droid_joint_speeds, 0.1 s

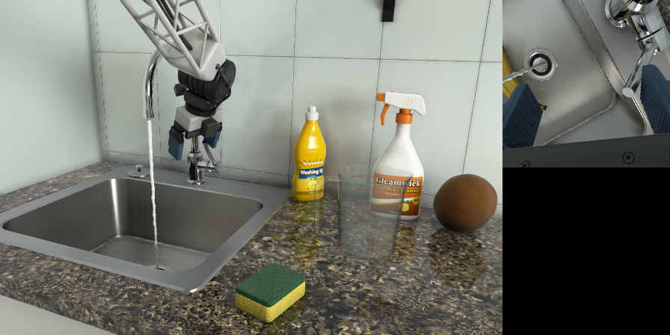R joints -50 23 18 77 24 46 -71, 642 812 129, -2 42 -91, 96 27 11, 94. Camera 273 -94 366, 48 83 -28, 87 -50 1

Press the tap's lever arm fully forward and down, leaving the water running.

[0.02, 0.06, -0.09, -0.15, -0.06, 0.17, 0.07, 0.00]
